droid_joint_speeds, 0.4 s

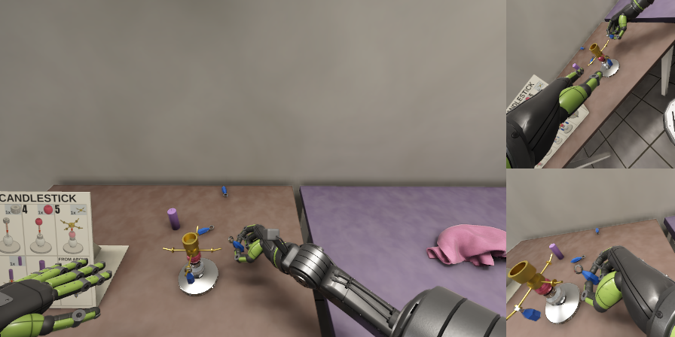R joints -18 32 1 127 17 -43 83, 442 -247 88, 53 62 -58, 76 -64 0, 5, tips 18 32 107, 19 60 108, 7 44 65, -10 42 57, -21 41 52. L joints 121 51 -125 129 -97 35 -154, 392 105 207, 1 -1 -100, -58 82 -1, 47, tips 69 -88 87, 34 -144 96, 6 -155 100, -23 -148 93, -49 -123 83. Torso joints 458. Base. Camera 93 -52 624, 66 -48 -58, -59 -81 0

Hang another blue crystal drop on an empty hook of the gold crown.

[-0.27, 0.00, 0.05, 0.03, 0.15, 0.48, -0.03, 1.00, 0.000, 0.000, 0.000, 0.000, 0.000, 0.000, 0.000, 0.000, 0.000, 0.000, 0.000, 0.000, 0.000, 0.000, 0.000, 0.00, 0.00, 0.00, 0.00, 0.00, 0.00, 0.00, 0.51, 0.000, 0.000, 0.000, 0.000, 0.000, 0.000, 0.000, 0.000, 0.000, 0.000, 0.000, 0.000, 0.000, 0.000, 0.000, 0.000, 0.000, 0.000, 0.000]
